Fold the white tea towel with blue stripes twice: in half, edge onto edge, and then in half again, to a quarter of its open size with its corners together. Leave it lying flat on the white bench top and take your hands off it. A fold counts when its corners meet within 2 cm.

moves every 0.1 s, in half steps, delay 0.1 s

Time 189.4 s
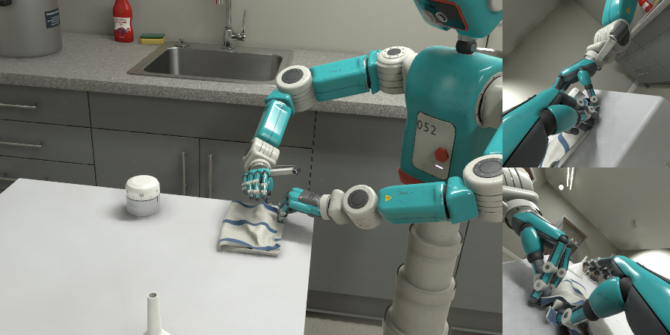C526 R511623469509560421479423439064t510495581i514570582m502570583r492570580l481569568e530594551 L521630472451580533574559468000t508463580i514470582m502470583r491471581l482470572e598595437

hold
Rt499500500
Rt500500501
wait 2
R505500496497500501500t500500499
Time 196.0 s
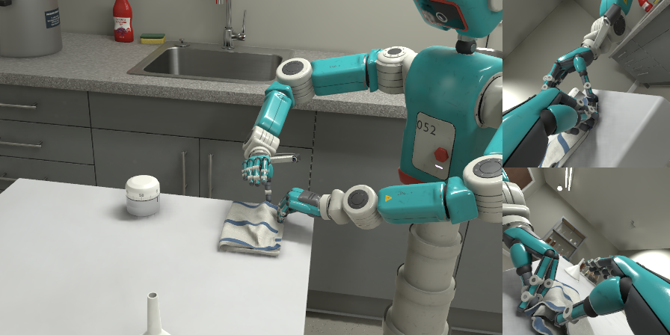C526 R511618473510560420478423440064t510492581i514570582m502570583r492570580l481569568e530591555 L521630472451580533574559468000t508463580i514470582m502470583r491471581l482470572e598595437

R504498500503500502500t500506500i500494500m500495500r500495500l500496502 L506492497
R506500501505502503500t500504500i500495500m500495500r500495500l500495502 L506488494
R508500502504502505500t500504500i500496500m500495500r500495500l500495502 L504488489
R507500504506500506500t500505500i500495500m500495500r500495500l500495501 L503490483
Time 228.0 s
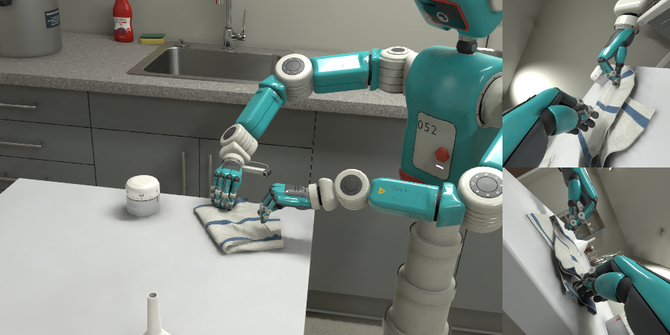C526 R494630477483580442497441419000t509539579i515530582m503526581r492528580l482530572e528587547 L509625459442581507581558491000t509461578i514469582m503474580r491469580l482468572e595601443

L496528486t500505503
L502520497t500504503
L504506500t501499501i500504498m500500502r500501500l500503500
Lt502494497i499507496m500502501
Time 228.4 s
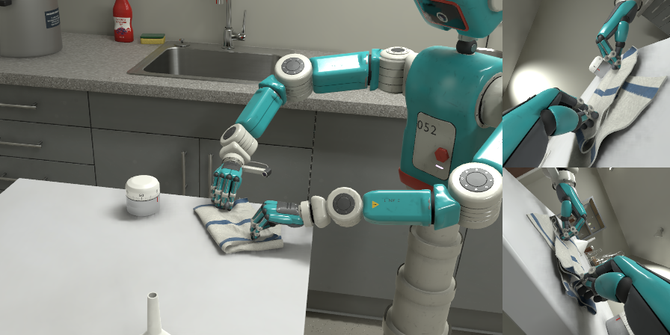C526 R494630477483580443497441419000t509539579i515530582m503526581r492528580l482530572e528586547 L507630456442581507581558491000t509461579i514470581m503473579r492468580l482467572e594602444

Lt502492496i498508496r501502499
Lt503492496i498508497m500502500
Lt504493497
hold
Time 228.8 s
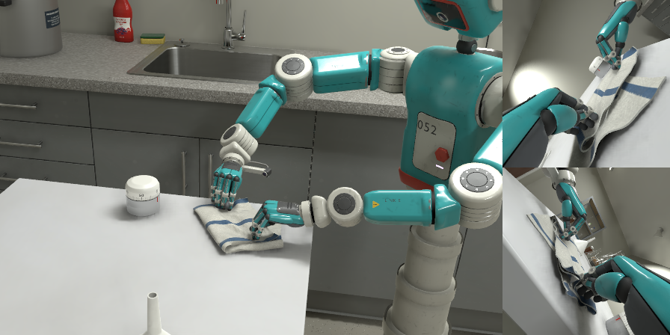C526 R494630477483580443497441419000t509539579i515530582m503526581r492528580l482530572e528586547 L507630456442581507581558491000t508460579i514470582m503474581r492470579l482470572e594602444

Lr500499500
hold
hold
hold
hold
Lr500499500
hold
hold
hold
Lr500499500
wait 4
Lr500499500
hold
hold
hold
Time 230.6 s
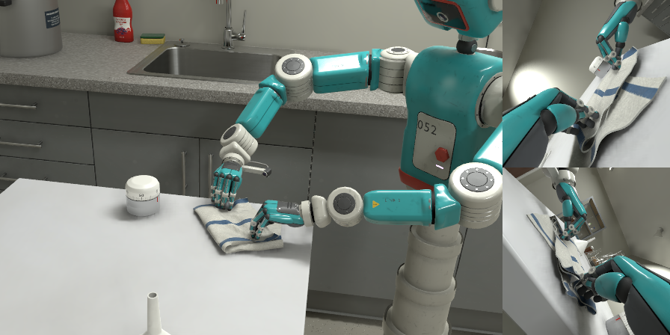C526 R494630477483580443497441419000t509539579i515530582m503526581r492528580l482530572e528587547 L507630456442581507581558491000t508460579i515470582m503474581r492465579l482470572e594602444

Lr500499500
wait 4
Lr500499500
hold
R504504500 L504502500
R512504500500502500500 L506502497500502500500
R520504498503506499500 L511502493500506500500
R530504497503508499500 L518502490500510500500r500499500
R540504496501510498500 L522502487500514500500
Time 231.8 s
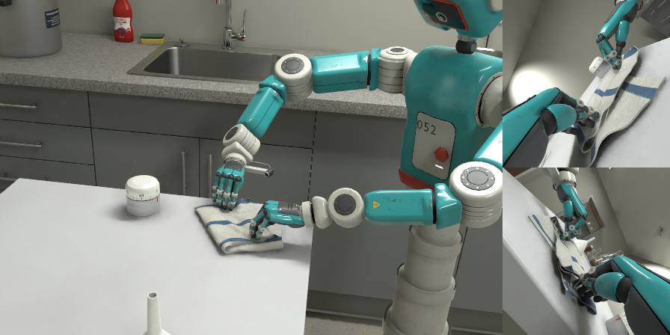C526 R495630477481580443496442419000t509539579i515530582m503526581r492528580l482530572e528587548 L508630455442581508580558489000t508460579i515470582m503474581r492465579l482470572e594600443

R546504493501512498500 L525504485500516500500
R551506493503512499500 L528502484500516500500
R553504492503510499500 L528502484500516500500
R554504495504512498500 L527502486500518500500
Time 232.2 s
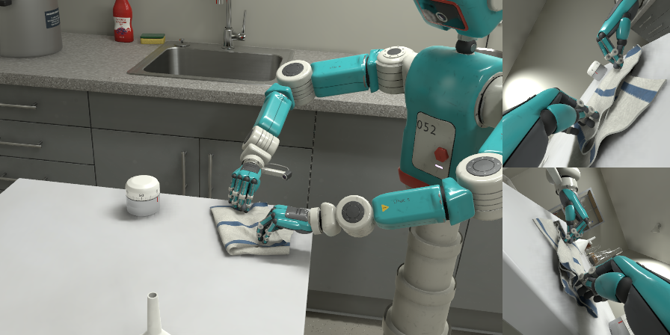C526 R503630476477581445489442419000t509539579i515530582m503526581r492528580l482530572e531593555 L512630452443581514579559480000t508459579i515470582m503474581r492464579l482470572e596594439

R552504498503514499500 L528502489501518498500
R548504498503514499500 L528502489501518498500
R546504497503512499500 L527502490500516500500
R540504498501512498500 L523504493500514500500
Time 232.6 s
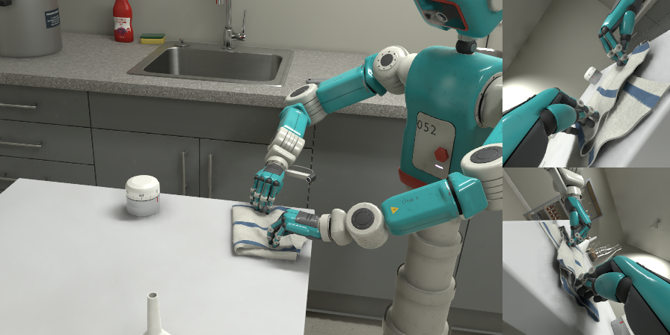C526 R513630475473582449482444419000t509539579i515530582m503526581r492528580l482530572e538607559 L517630450445581521576559471000t508459579i515470582m503474581r492464579l482470572e596589437

R533504499501510498500 L519504495500512500500
R522504499 L514502499500508500500
hold
R504504500500502500500
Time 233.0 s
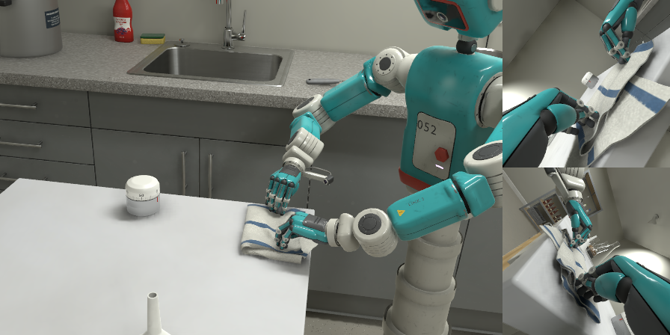C526 R519630474470582452477445420000t509539579i515530582m503526581r492528580l482530572e543613559 L520630449447581526572559464000t508459579i515470582m503473582r492464579l482470572e597588436

L504502500
hold
hold
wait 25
R512504500 L512502500
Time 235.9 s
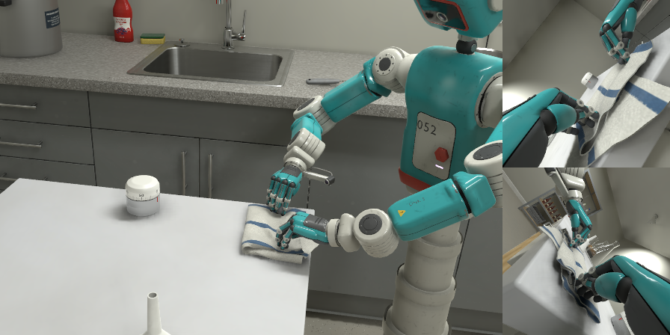C526 R519630474470582452476444420000t509539579i515530582m503526581r492528580l482530572e543613558 L520630449447581526572559464000t508459579i515470582m503473582r492464579l482470572e597588436

R520504498 L519502500
R523504497 L522502499
R519502500e516520493 L520500498
R513492501e508512495 L514492499
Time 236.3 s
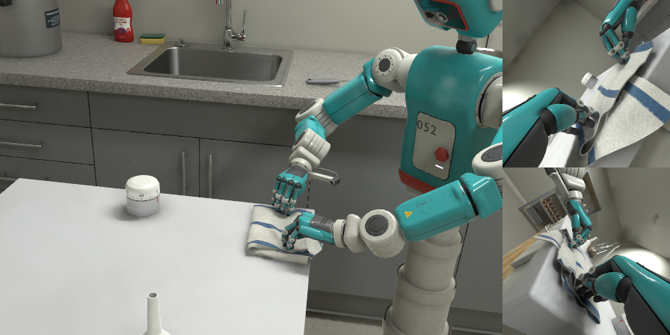C526 R522630474470582452476444420000t509539579i515530582m503526581r492528580l482530572e545616558 L523630448447581526573559464000t508459579i515470582m503474582r492464579l482470572e600587434

R508480502501500498500 L511480502
R507466509499494497500 L518468508502492504500
R512460519498488496500 L531462518503486506500
R523468532498486496500 L552470526505482508500
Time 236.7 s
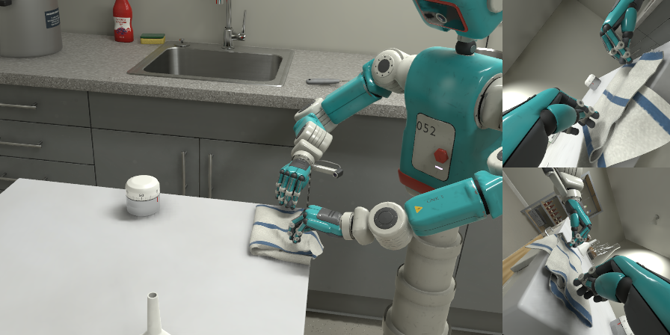C526 R523625475473583451478445420000t509539579i515530582m503525581r492528580l482530572e544615559 L526625449445580525573560468000t508460579i514470582m503474581r492464579l482470572e604586432

R529480541499488497500 L562482529505482508500
R520492528499492497500t501491503i499502501m499507502r500504500l500503500 L545490518501490505500t502510503i499498500m500494501r499498501l500497500
R510498511i500502500 Lt502511503i500497501
Rt500492503i500501499m499507502 Lt501511502
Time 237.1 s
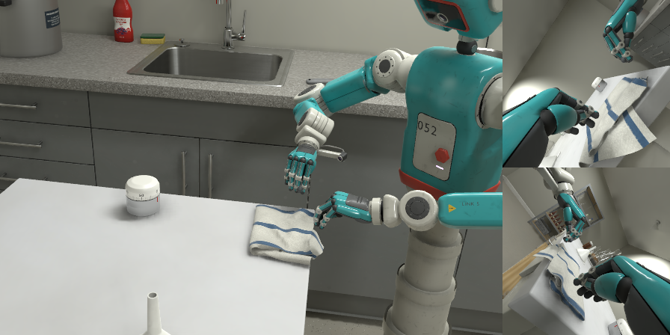C526 R528621481478583448483444419000t509537580i514532582m503526580r492531580l482532572e543608567 L535621453439577520573564476000t509461579i514469582m503473580r492462580l482468572e619594429

R500500500m499507502 L499500502500500500500t501505501i500501500m499496502
Rt500494502m499506502 L502498504r500501500
Rt500495502i500499500
Rt500495502 Lt500506504i501499500m499494503
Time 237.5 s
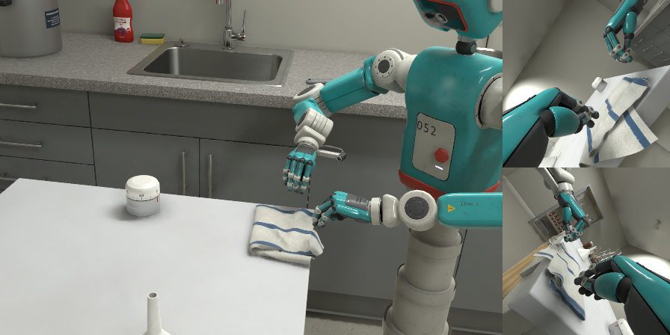C526 R528622481479583448482445419000t509537580i515532581m503527579r492532580l482533572e543608567 L535621453439577520573564476000t509462578i514470582m503474579r491462580l482467572e619594429

Rt500496502 Li501499499
R501500503t500493502i501500500m499505503 L500500500t500508504i501498499
Rt499492502i501501500
R501498503t499493502 Lt499510504i500498499
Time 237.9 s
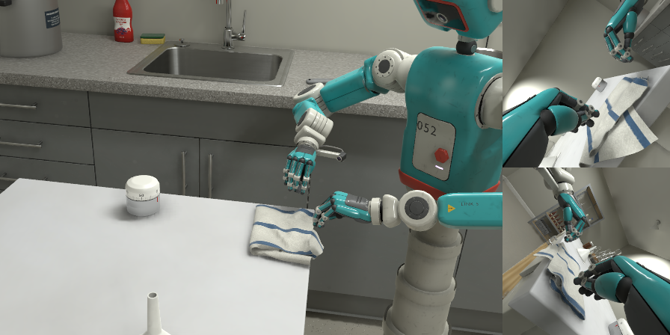C526 R528622481479583448482445419000t509537580i516531582m503527579r492532580l482533572e543608567 L535622453440577521573564476000t509462579i515469581m503473580r491463580l482467572e619594429

Rt499495502i500499500 Lt499507503i501498500m499495502
Rt499499501i500498500m499504502 Lt499506502i501499500
R502500501 Lt499508502
Rt499495502i499500500m499504502 Lt499507502
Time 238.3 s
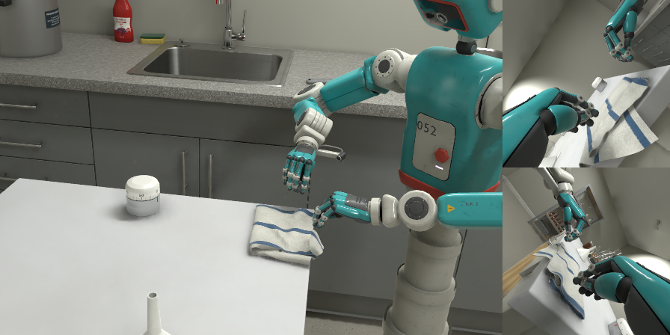C526 R527621481478583448482445419000t509537580i516531582m503528579r492532580l482533572e543608567 L535621453439577521573564476000t509462580i516469581m503472580r491463580l482467572e619594429

Rt499492502i499501500m499505502 Lt499505502i500500501m500497502
Lt498504502i500501500
Rt499493502
Rt499496502i500498500m500504503 Lt498506502i500499500
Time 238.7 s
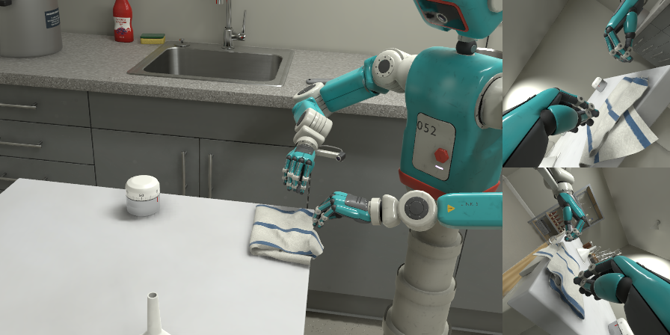C526 R527622481479583448482445419000t509536580i516532582m503528579r492532580l482533572e543608567 L535621453439577521573564476000t510463580i516469581m503471580r491463580l482467572e619594429

Rt499499500i500497499m500503502 Lt498508502i500498500m500496502
Rt499496501i500499499m500504502
Rt498493502i499500500m499504503 Lt498505502i499500500m500497502
Rt498499500i499498499m499503502 Lt498503501i500501500m500498501
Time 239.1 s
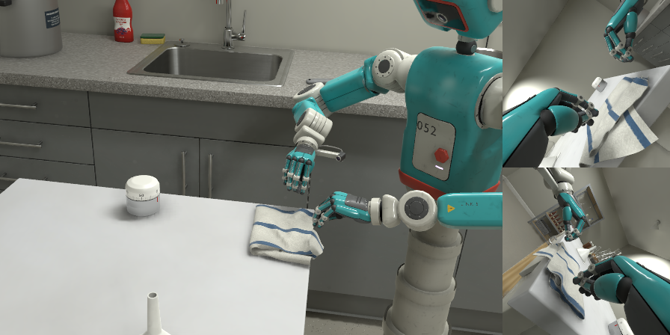C526 R527622481479583448482445419000t510536580i516532582m503528579r492532580l482533572e543608567 L535621453439577521573564476000t510463580i516468581m503471580r491463580l482467572e619594429

L507500504502500504500t497505502m499496502r500499500l499498501
L519504507504498514500t497516504i502492502m499486503r500492501l498491502
L531508507505496524500t497531504i502478503m499476503r500482501l498481501
Rm500503502 L535512507509494528500t497534503i500473501m499470502r500481500l500478499
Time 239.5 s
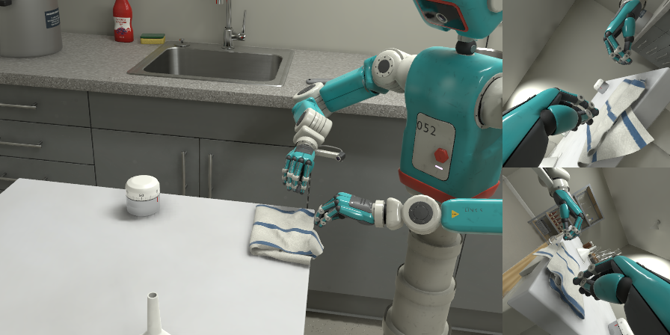C526 R527622481479583448482445419000t510536580i516531582m503528579r492532580l482533572e543608567 L537622453434572521569569478000t510466581i517465582m502466581r491458581l480461574e621597429

L535514507509494531500t499527500i499478499m501480500l501482498
L531518507508492530500t500513498i498489498m501489499r500492499l502491498
L525520508507492532500t501505499i498496500l501495498
Ri500499500 L522522511508494533500
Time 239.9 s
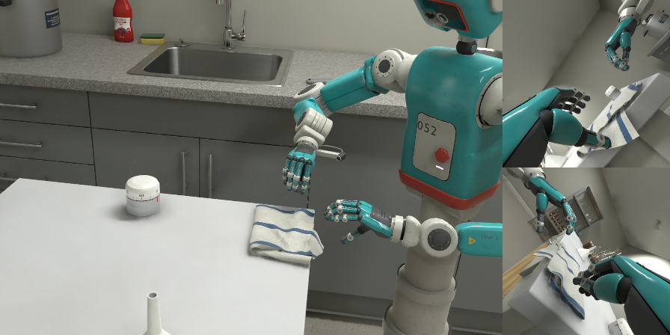C526 R527622481478583448482445419000t510536580i516531582m503528579r492532580l482533572e543608567 L543625455417552521550585486050t508499583i516438582m503439582r491440580l482441572e632613439

L520526509509494531500
L515530506509494531500t501500499i499501500
L508532507508494530500
Rt498497501i499499500m499503502 L494534506506496525500t501500499i499501500
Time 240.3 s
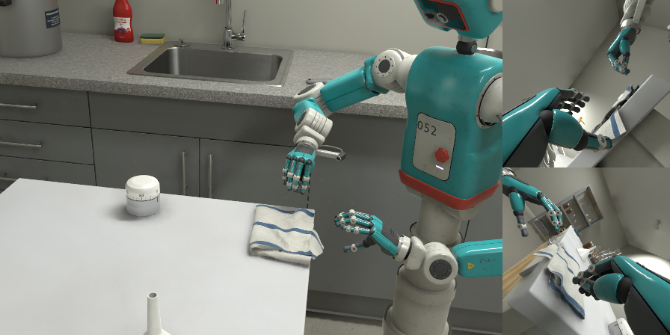C526 R527622481479583448482445419000t510536580i517531582m503528579r492532580l482533572e543608567 L546631456407530520529595493050t509499582i515439583m503439582r491439580l482440572e633621446

L487528506504496516500t501500500i499500500m500501501
L492514505502498508500
Rt498497501
Ri499499499 L502498501
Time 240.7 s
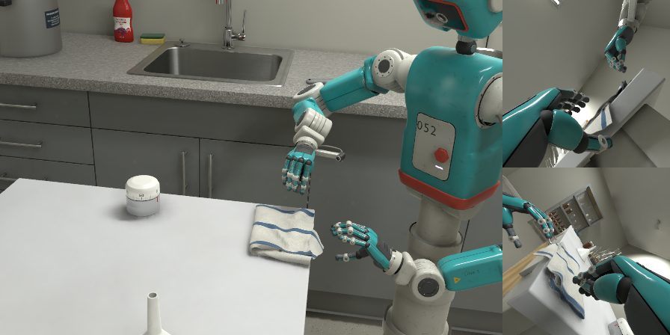C526 R527622481479583448482444419000t510536580i517532583m503528579r492532580l482533572e543608567 L544635457404522519522597496050t510499582i514439583m503439583r491439580l482440572e628624450

Rm500504502
Rt498497501
hold
Ri500499499
Ri500499499
Ri500499499
Ri500500499
Rt498498501i500500498
L492498502
Rt498497501 L476498505
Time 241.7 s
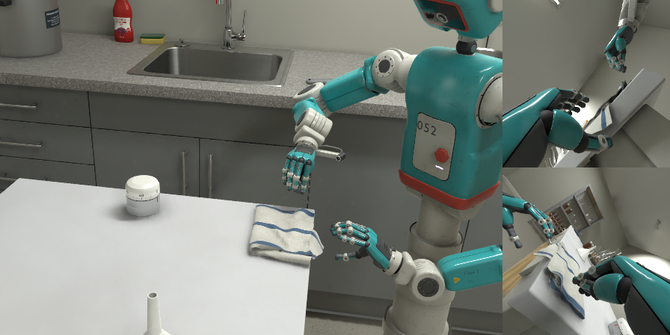C526 R527622481479583448482445419000t510536580i517531582m503528579r492532580l482533572e543608567 L544635457404523519522597496050t510499582i514439583m503440583r491439580l482440572e627624450

Rt498498501 L466498506
Ri500499500 L466500506
Rt498498501 L475498504
Rt497496501i499500500 L485494502
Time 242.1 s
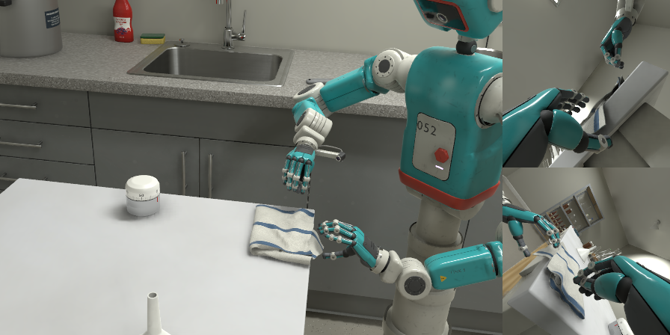C526 R527622481479583448482445419000t510536581i517531581m503529579r492532580l482533572e543608567 L537635458404522519522597496050t510499582i514439583m503440583r491439580l482440572e621625451

Rt497494501 L493494500
hold
Rt498498501i499499500
Ri500498500m499503502
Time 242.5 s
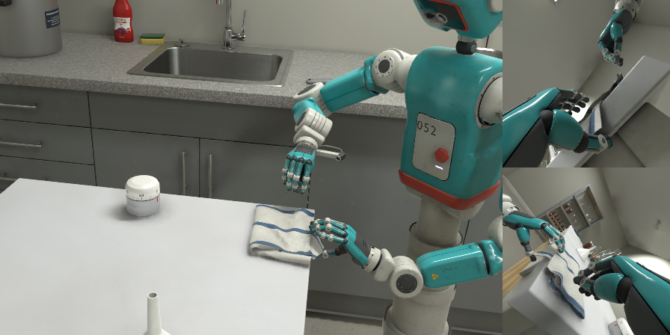C526 R527622481479583448482444419000t510536580i516532581m503529579r492532580l482533572e543608567 L535634458404523519522597496050t510499582i514439583m503440583r491439580l482440572e620625451

hold
Rt498496501i500499499
Rt498494502i499501500
Rt498495501i499501500
Rt498497501i499499500m500503502 L503498499
hold
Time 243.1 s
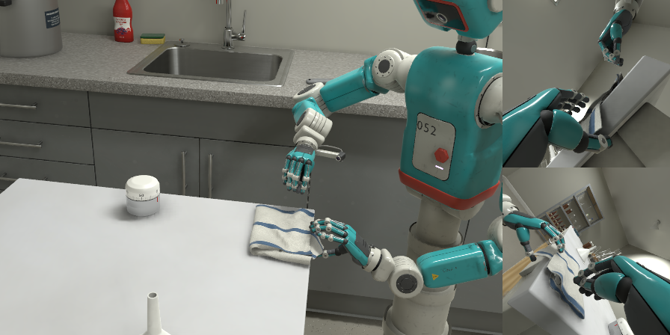C526 R527622481479583448482444419000t510536581i516532582m503529580r492532580l482533572e543608567 L535634458404523519522597496050t510499582i514439583m503440583r491439580l482440572e620625451

hold
Rt498496501i500499499
Rt498495501i500500499
Rt497496501i500499500
Rt497498501i499499500
Lt500497500i500504500m500503500r500504500l500502501
Rt497497501 L504498500t500496500i500506500m500505500r500505500l500504501
Rt497495501i500500499 L504496500t500496500r500505500l500505500
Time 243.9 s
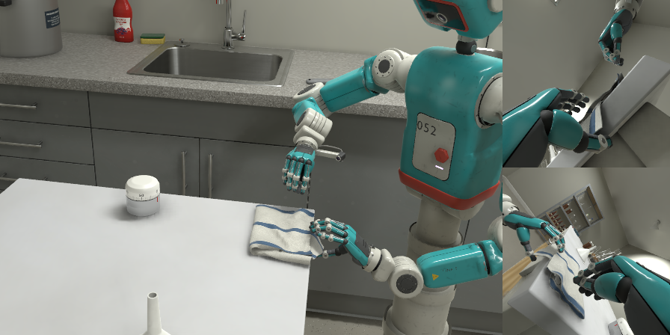C526 R527622481479583448482445419000t510536581i516532582m503529580r492532580l482533572e543608567 L535634458404523519522597496046t510498582i514441583m503441583r491441580l482441572e620625451

Rt497494502m499504502 L507494500t500496500i500505500m500505500r500505500l500504500
Rt497495501m499503502 L509492501t500496500i500505500m500505500r500505500l500503500
Rt497497501i500499500 L510492499t500496500i500505500m500505500r500505500l500505500
Rt498498501i500498500m500503502 L510494499t500496500i500505500m500506500r500505500
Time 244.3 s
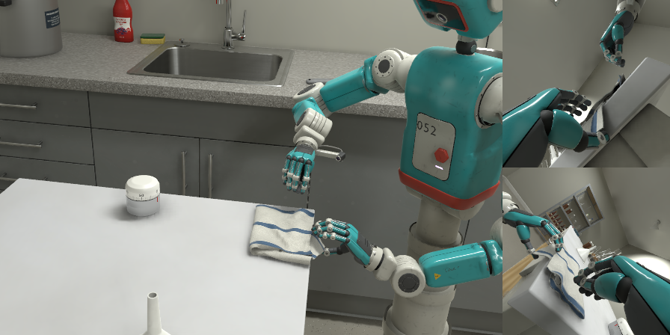C526 R527622481479583448482444419000t510536581i517532581m503529580r492532580l482533572e543608567 L536633458404523519522597496035t510493582i514448583m503447583r491448580l482446572e621624451

L510496499t500496500i500505500m500506500r500505500l500504500
Rt497496501i499500500 L510496499t500495500i500505500m500506500r500505500l500504500
Rt497495501 L509496501t500496500i500505500m500506500r500505500l500504500
Rt497496501 L509496501t500495500i500505500m500506500r500505500l500505500
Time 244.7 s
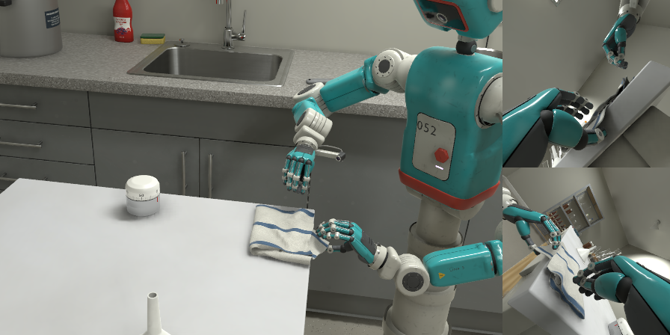C526 R527622481479583448482445419000t510536581i517532581m503529580r492532580l482533572e543608567 L537632457404523519522597496023t510488582i514454583m503455583r491454580l482452572e623624450

Rt497497501i500499500 Lt500495500i500505500m500506500r500505500l500505500
L504496500t500494500i500505500m500506500r500505500l500505500
Lt500494500i500505500m500506500r500505500l500506500
Rt497495501 Lt500494500i500505500m500506500r500505500l500506500
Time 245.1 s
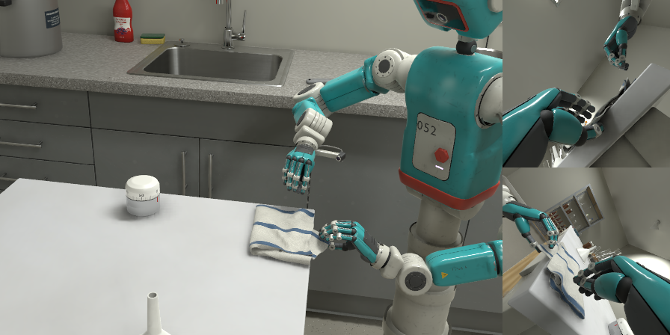C526 R527622481479583448482445419000t510536581i517532582m503529580r492532580l482533572e543608567 L538632457404523519522597496012t510483582i514460583m503461583r491459580l482458572e624624450

Ri499500499 Lt500494500i500505500m500506499r500506500l500506500
Rt497496501i499499499 Lt500494500i500505500m500506500r500506500l500506500
Rt497497501 Lt500494500i500505499m500505500r501506500l501506500
Rt497498501 Lt500493499i500506498m500504499r501505500
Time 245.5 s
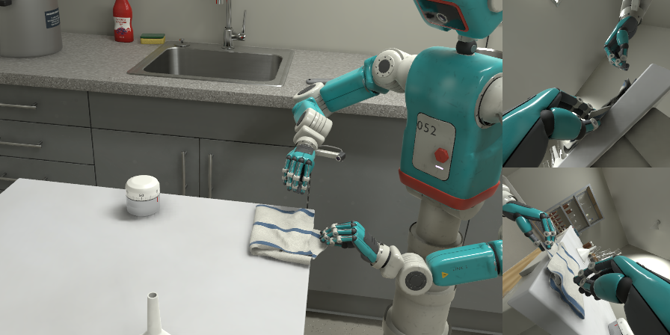C526 R527622481479583448482445419000t510535581i517532581m503529580r492532580l482533572e543608567 L538632457404523519522597496000t510476583i514465583m503468583r491466581l481465573e624624450

Lt500491498i500506498
Lt500492498i500502499
Rt497495501 Lt501488496i499505498m501506497
Lt501482493i498508497m501508496l500501500
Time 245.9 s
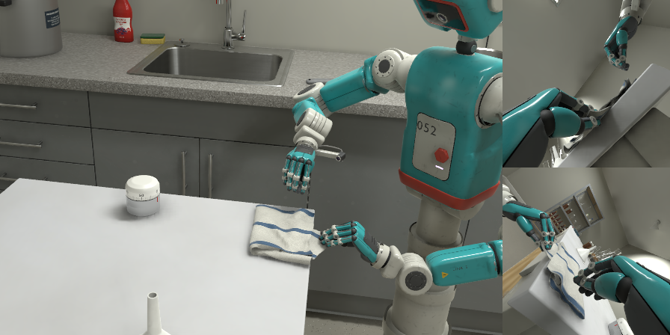C526 R527622481479583448482445419000t510536581i517532581m503529580r492532580l482533572e543608567 L538632457404523519522597496000t510476583i515467583m502468585r492471581l482469572e624624450

Rt497496501i500499500 Lt502480492i499509496
Rt497498501
hold
Rt497497501
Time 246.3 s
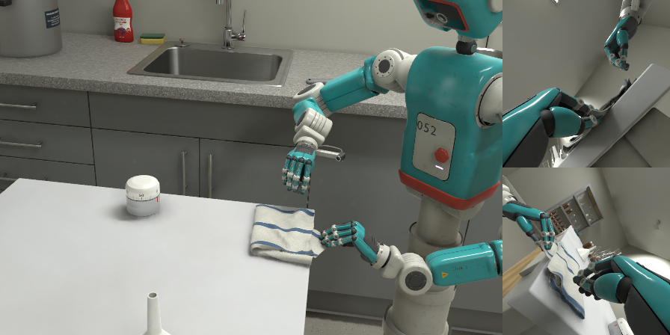C526 R527622481479583448482445419000t510536581i517532582m503529580r492532580l482533572e543608567 L538632457404523519522597496000t512474583i517467583m503470584r492471581l482470572e624624450

Rt497495501
Rt497494501i499500500m499504502 Li495509496
Rt497495501
Rt497497501i499499499m500503501
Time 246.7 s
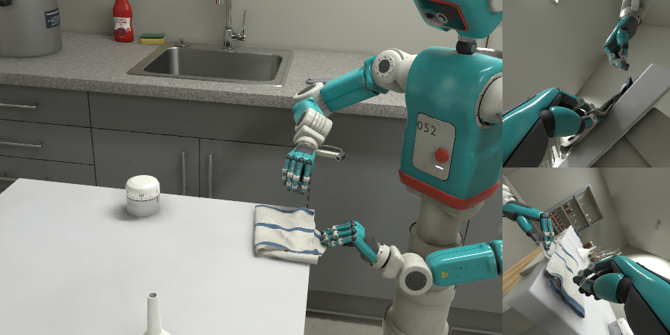C526 R527622481479583448482445419000t510535580i517533582m503528580r492532580l482533572e543608567 L538632457404523519522597496000t512473583i517467583m503472583r492471581l482470572e624624450

Rt497499501i500498499 Lt500482493
R506498506498496499500t497497501i500499499m500504502r500502500l499502500 L502492501499500497500
R511496513497490498500t497487503i501508502m499513504r499509501l498508501 L500480500496498486500
R512496519496484495500t497474503i501518502m499519503r499519501l498516501 L499470502496498479500t500482493
R515496518494480494500t497469502i500523500m499526502r500520500l500519500 L495466504496498475500
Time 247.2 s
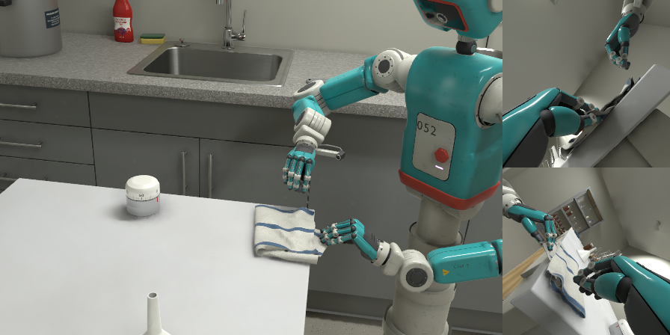C526 R528621483482582446486443419000t510533582i518536582m503534581r491538581l481538573e542604570 L538630457406529518528596495000t512473583i517466583m503472583r492471581l482470572e626623448

R517498515494480494500t499479500i499517499m500517500 L492464505495498474500
R516498512494482494500i498508499r501507499l501509499 L491464507495498474500
R514498508493484496500t501497499i498502500l501504499 L490466508495498474500
R512500507495484497500i498500500 L489468510495498474500t500481492i496511495
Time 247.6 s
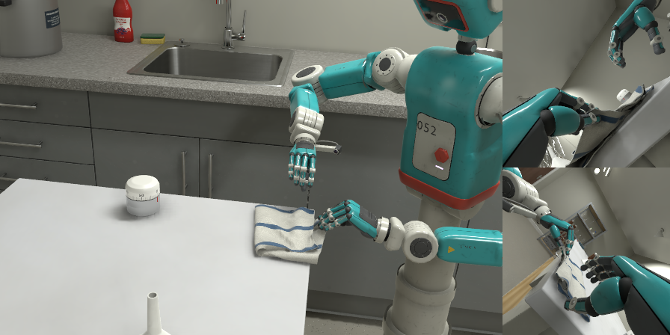C526 R531621485494580441495440420040t508506583i517556582m502556582r492555581l481556573e540596573 L536623458413547515546588492000t512473583i517466583m503472583r492471581l482470572e626621445

R507500509497490498500 L492476509495498481500
L497488505i497512495
Rt501500500 L502496501499500497500
R505500499i499500501 L504498500
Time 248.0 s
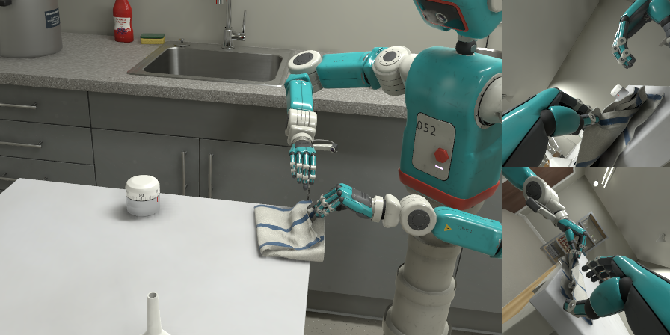C526 R532621487498579438498438421040t509506582i515556582m502556582r492556581l482557572e538590573 L534619459419557513556582490000t512472583i515465583m503472583r492471581l482470572e625620445

hold
hold
hold
R506500501488498500500
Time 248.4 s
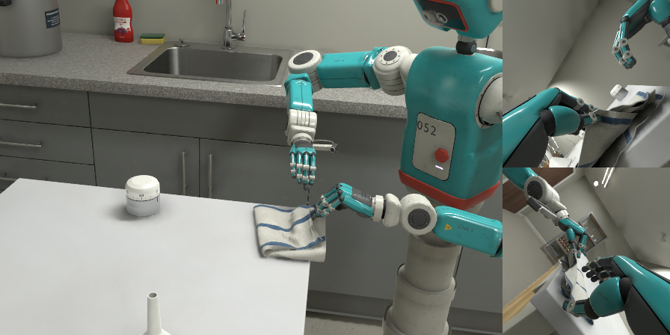C526 R532621487498579439498439421040t509506582i514556583m502556582r492556581l482557572e538590573 L534619459419557513557582490000t513473583i516466583m503473583r492471581l482470572e625620445

R508502502477496500500
R511504502470496499500
R510504499469496498500e505526496
R509504496468496500500
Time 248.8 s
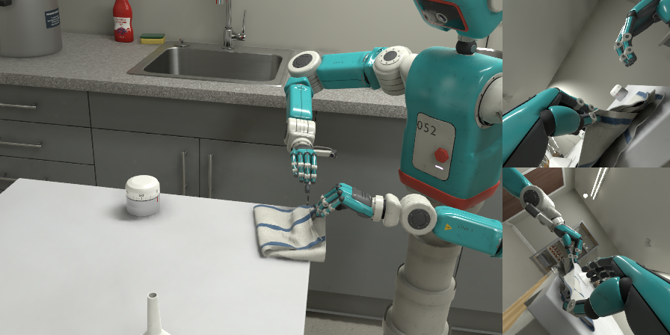C526 R533621486501565424500424435040t509506582i514556583m502556582r492556581l482557572e539592572 L534619459419557513557582490000t513473583i516466583m503473583r492471581l482470572e625620445

R509506493468498500500
R507508488469498501500
R506510482469498501500
R505510480470498499500
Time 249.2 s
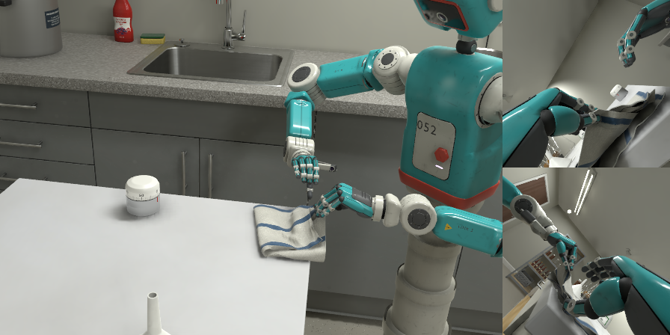C526 R534623484502548413501413452040t509506582i514556583m502556582r492556581l482557572e539597570 L534619459419557513557582490000t513473583i516466583m503473583r492471581l482470572e625620445

R505508480473498498500
R505504487484500500500
hold
hold
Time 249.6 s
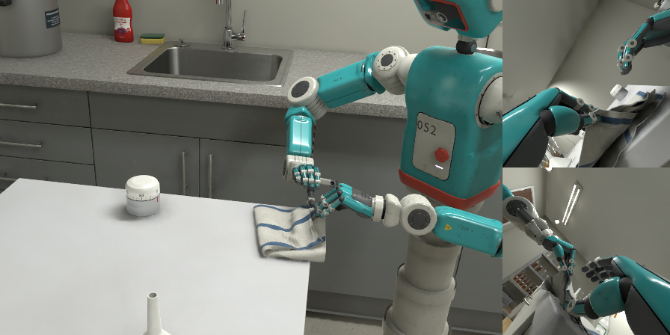C526 R534624481503534406500406466040t509506582i514556583m502556582r492556581l482557572e539604564 L534619459419557513557582490000t513473583i516466583m503473583r492471581l482470572e625620445

hold
R498498487
R497500473 L502498501
R497500466
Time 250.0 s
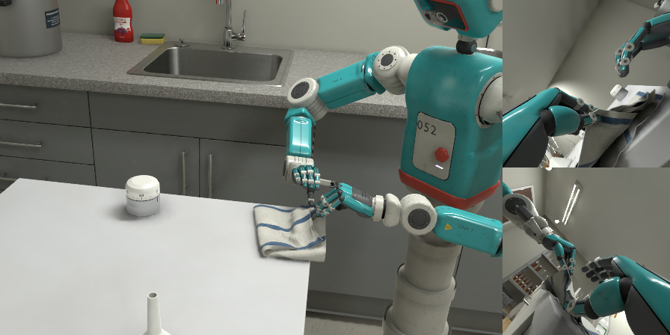C526 R534624479503534406500406466040t509506582i514556583m502556582r492556581l482557572e539605564 L534619459419557513556582490000t513473583i516466583m503473583r492471581l482470572e625620445

R496498467
R496496472
R496496479
R491494488
